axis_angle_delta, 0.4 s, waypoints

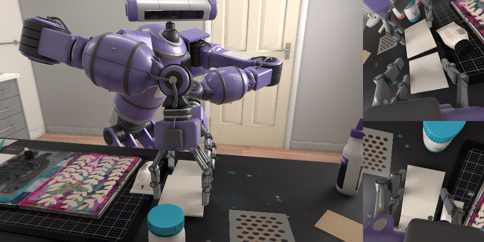R 544 -444 32, 18 -18 -97, -86 -51 -6, 98. L 466 -313 27, 47 -65 -60, -87 -45 -20, 97. Camera 869 -824 381, -61 72 -34, 77 64 -2

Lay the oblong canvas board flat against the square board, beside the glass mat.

right position: -0.3 -0.2 -1.4; rotation: 0.02 0.01 -1.00 3.0; gripper: 9.3
left position: 0.0 0.0 -0.1; rotation: 0.89 -0.44 -0.11 0.3; gripper: 9.3
